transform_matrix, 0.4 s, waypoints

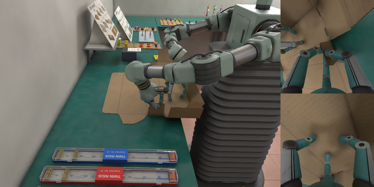R 392 29 816, 0 1 -100, -49 87 1, 68, tips 0 -42 145, 35 25 145, -35 21 146. L 491 206 861, -45 -24 -86, -12 97 -22, 5, tips 0 0 138, 11 -12 146, -11 -11 145. Base. Camera 582 1081 1436, -1 -86 -50, -100 -1 2
right matrix: -0.869 -0.495 -0.002 0.392 -0.495 0.869 0.011 0.029 -0.004 0.010 -1.000 0.816; gripper: 0.068; thumb: 0.000 -0.042 0.145; index: 0.035 0.025 0.145; middle: -0.035 0.021 0.146
left matrix: -0.884 -0.116 -0.454 0.491 -0.002 0.970 -0.244 0.206 0.468 -0.215 -0.857 0.861; gripper: 0.005; thumb: 0.000 0.000 0.138; index: 0.011 -0.012 0.146; middle: -0.011 -0.011 0.145
base: 0.000 0.000 0.000

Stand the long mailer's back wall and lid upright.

right matrix: -0.866 -0.500 -0.003 0.391 -0.500 0.866 0.000 0.025 0.002 0.002 -1.000 0.800; gripper: 0.066; thumb: 0.000 -0.044 0.146; index: 0.036 0.022 0.147; middle: -0.030 0.020 0.145
left matrix: -0.956 -0.061 -0.286 0.477 -0.008 0.983 -0.182 0.208 0.292 -0.172 -0.941 0.866; gripper: 0.008; thumb: 0.000 -0.015 0.125; index: 0.010 0.003 0.143; middle: -0.010 0.003 0.142
